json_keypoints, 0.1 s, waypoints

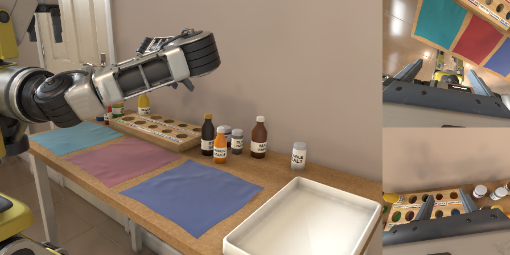R 533 -221 209, 76 -7 -64, -10 -100 0, 60. L 260 102 376, 0 0 -100, 0 -100 0, 110. Base. Camera -367 -769 426, 82 47 -33, 50 -87 0
{"right": {"points": [440.8, -212.2, 285.7, 536.5, -181.0, 209.0, 528.6, -260.9, 208.7]}, "left": {"points": [259.9, 102.7, 495.5, 260.0, 37.4, 375.7, 259.8, 167.4, 375.3]}, "base": [0.0, 0.0, 0.000]}

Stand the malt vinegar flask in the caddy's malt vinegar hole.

{"right": {"points": [427.5, -276.3, 285.9, 524.5, -249.3, 209.2, 513.2, -328.8, 208.9]}, "left": {"points": [260.3, 102.7, 495.4, 260.4, 37.4, 375.5, 260.2, 167.4, 375.3]}, "base": [0.2, -0.1, 0.000]}
